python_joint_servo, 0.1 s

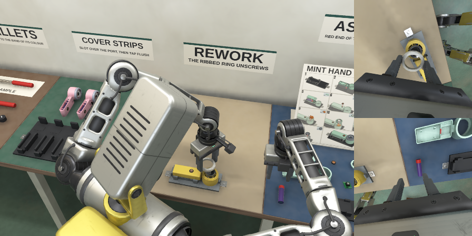R joints 97 44 -86 92 -85 98 -160, 480 -218 103, 0 0 -100, 47 -88 0, 50. L joints 136 0 -135 98 -37 55 136, 399 5 82, 0 0 -100, -97 24 0, 56. Torso joints 286. Base. Camera -225 -416 1004, 55 48 -69, 63 -78 -4
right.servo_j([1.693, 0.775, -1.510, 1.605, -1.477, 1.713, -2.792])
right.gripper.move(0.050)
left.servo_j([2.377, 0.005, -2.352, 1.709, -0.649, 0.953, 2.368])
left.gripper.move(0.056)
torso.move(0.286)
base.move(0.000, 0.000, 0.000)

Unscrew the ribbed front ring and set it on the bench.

right.servo_j([1.694, 0.703, -1.517, 1.689, -1.460, 1.690, -2.767])
left.servo_j([2.312, 0.182, -2.324, 1.743, -0.815, 1.022, 2.354])
left.gripper.move(0.048)
torso.move(0.287)
